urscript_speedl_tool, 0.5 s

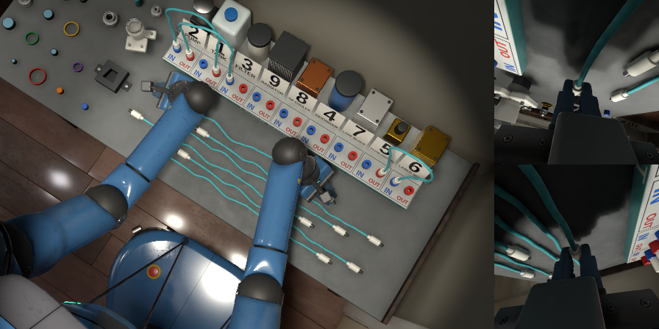R 194 1456 165, 47 82 -33, 67 -10 73, 14. L -228 1456 436, -50 81 31, -37 12 -92, 12. Base. Camera 1497, 0 99 17, 100 0 0

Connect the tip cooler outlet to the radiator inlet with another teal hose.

speedl(in_tool([-0.024, 0.019, -0.108, 0.18, 0.64, 1.00]), a=5) # right
rq_move(254) # right
speedl(in_tool([-0.013, -0.013, -0.118, -0.19, 0.58, -1.09]), a=5) # left
rq_move(255) # left
set_base([0.000, 0.000, 0.000])
